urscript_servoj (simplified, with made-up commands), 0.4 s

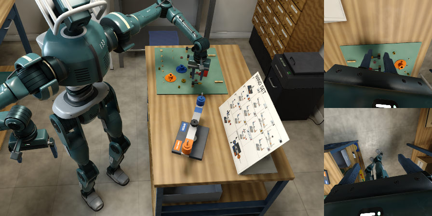R joints 135 102 -112 135 -80 112 -105, 258 -387 300, 0 -1 -100, -62 -78 0, 110. L joints 89 94 -103 106 86 -76 -50, 339 496 149, 2 0 -100, -89 -45 -1, 33. Torso joints 496. Base. Camera 931 -548 1182, -42 53 -74, 76 65 4
right: servoj([2.3597, 1.7747, -1.9562, 2.3566, -1.3991, 1.9524, -1.8252])
right: rq_move(0)
left: servoj([1.5583, 1.6447, -1.7964, 1.8573, 1.4975, -1.3275, -0.8772])
left: rq_move(179)
set_torso([0.496])
set_base([0.000, 0.000, 0.0000])

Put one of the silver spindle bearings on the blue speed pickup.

right: servoj([2.3620, 1.7716, -1.9533, 2.3550, -1.3944, 1.9557, -1.8232])
left: servoj([1.5193, 1.7316, -1.9424, 1.6750, 1.5324, -1.1363, -1.1364])
set_torso([0.494])
set_base([0.000, 0.000, 0.0001])
